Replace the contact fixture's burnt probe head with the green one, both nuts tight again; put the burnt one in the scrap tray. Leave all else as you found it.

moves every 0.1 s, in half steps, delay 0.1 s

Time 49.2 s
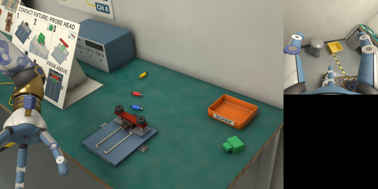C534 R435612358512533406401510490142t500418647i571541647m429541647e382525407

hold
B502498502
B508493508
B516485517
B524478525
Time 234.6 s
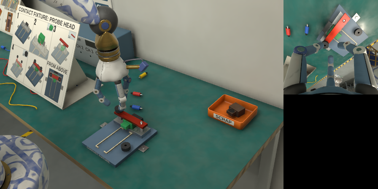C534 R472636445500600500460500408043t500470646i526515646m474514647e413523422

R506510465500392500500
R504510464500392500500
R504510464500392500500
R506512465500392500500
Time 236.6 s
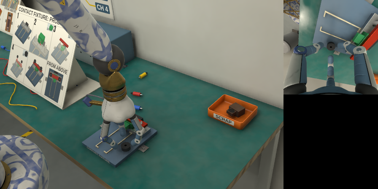C534 R476649420501600500578500563042t500471646i525514646m475514647e438518400

R500522500t500502500i497499499m503498499
R500524500t500506498i492495497m508495497
R500520500t500497502i504502502m496503502
R500512500t500497501
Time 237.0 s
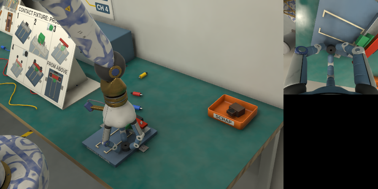C534 R476654420500600500578500562029t500476645i519511644m481511644e441520402

R500506500
R500502500
hold
Rm499500500
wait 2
Rt500504500i496498500m505497500
hold
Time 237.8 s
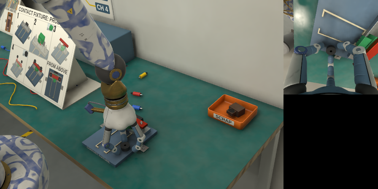C534 R477655420501600500578500562041t500472646i525514647m475514647e442521402

Rt500504500i496498500
Rt500504500i496498500m505497500
Rt500504500i496498500m505497500
Rt500504500i496497500m505497500
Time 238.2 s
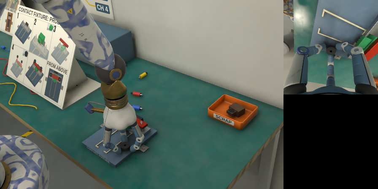C534 R477655420501600500578500562029t500477646i520512647m481511647e442521402

Rt500504500i496497500m505497500
Rt500501500i497498499m503498499
Rt500506497i492496496m509495495
Rt500510495i486493492m514492491
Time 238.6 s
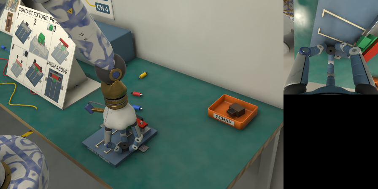C534 R476655420501600500578500562024t500479647i518510647m484509648e442521402

R500494500t500512495i485492492m516492491
R500484500t500511495m515492492
R502472500500488500500
R503462505500466500500
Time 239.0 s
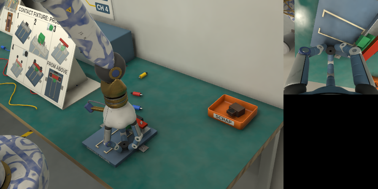C534 R476653420501600500577500563022t500480646i517510646m485508646e440519400

R506460511500440500500
R512470514500412500500
R513480517500396502500e511498482
R515484519500392500500
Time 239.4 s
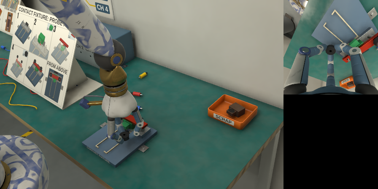C534 R478646422501600500536500593022t500480646i517510646m485508646e440516395

R513488519500392500500
R513488519500392500500
R513488519502390500500
R513490519502390500500
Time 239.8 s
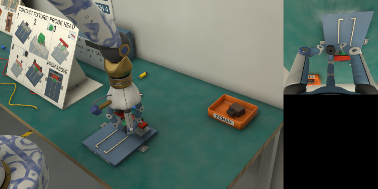C534 R481643426500600500457500590022t500480646i517510646m485508646e444517391

R513490517500392500500
R513490517500392500500
R513492519502390500500
R513492519502390500500
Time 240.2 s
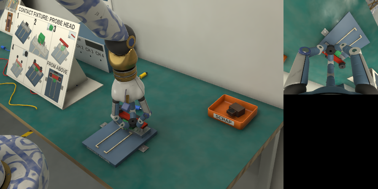C534 R484641430500600500405500531022t500480646i517510646m485508646e449520386

R513494519502392500500
R513496519502394500500
R511498516502402498500
R510500512500418498500
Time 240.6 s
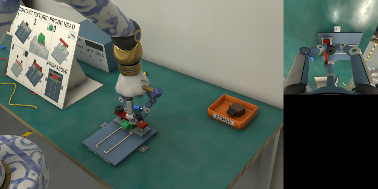C534 R487640434499600500412500453022t500480646i517510646m485508646e455523382

R506504509500440500500
R505508507500466500500i487491493
R502508502500482500500
R500504502502492500500e510508492
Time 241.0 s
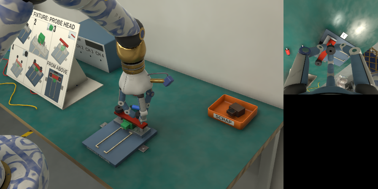C534 R488641436500600500436500423022t500480646i517509646m485508646e459526381

Re508506489
R500500498500500500500
hold
hold
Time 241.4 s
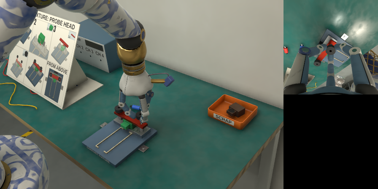C534 R488641436499600500438500422022t500480646i517509646m485508646e460527380

R500502500
R500504500
R502508500
R502512498
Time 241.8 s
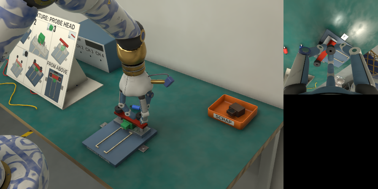C534 R489642436499600500438500422022t500480646i517509646m485508646e460528380

R500512500
R500510500
R500506500
hold
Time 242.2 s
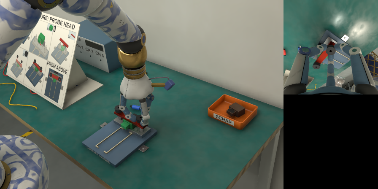C534 R488644436499600500438500422022t500480646i517509646m485509647e461529381

R502500500
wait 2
R502502498500522500500
R502504498500548500500
R502502498500576500500i486493493m514491492
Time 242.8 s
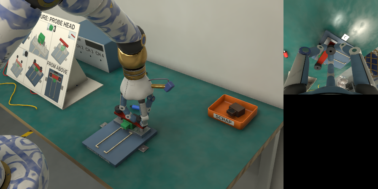C534 R489645436499600500426500433022t500481646i517509646m485509646e460528382

R502500498498600500500
R500500498498612500500
R500500498498616500500
R500500498500614500500
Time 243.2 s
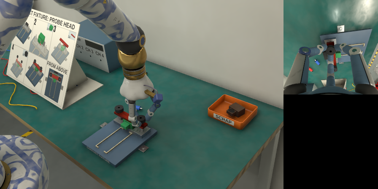C534 R489645436500600500400500505022t500481646i517510646m484509647e455525388

R500500498500614500500
R500500498498616500500
R500500498498616502500
R500500498500614502500
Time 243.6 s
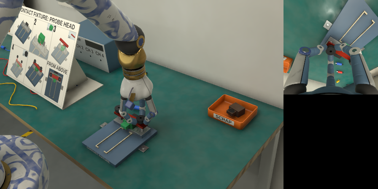C534 R489644436500600500438500578022t500481646i517510646m484509647e450523394

R498500498500614500500
R498498498498614500500
R498498498498612500500
R498500498498614500500
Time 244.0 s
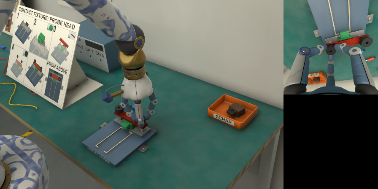C534 R489644436501600500517500599022t500481645i517510646m484509647e446522400

R498500500500614500500
R498498500500614502500
R498498498500612502500
R498498500500612500500
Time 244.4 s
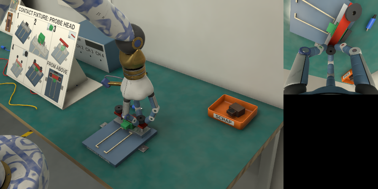C534 R489644436500600500585500552022t500481646i517510646m484509647e441523406

R498498500498612500500
R498498500498614500500
R498498500500614500500
R498498500500612500500
